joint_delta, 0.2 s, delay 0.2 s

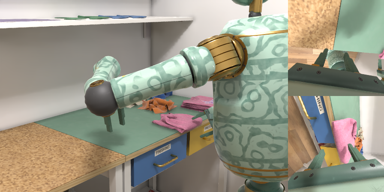R joints 63 50 -122 132 7 -108 58, 379 -206 813, 85 0 -52, 52 0 85, 75. L joints 69 49 -65 106 114 -108 83, 472 217 910, 0 -18 -98, -5 -98 18, 51. Torso joints 309. Base. Camera -367 1055 1312, 63 -74 -24, -76 -64 0

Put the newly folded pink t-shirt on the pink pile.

R513499505491506521491500 B500500500
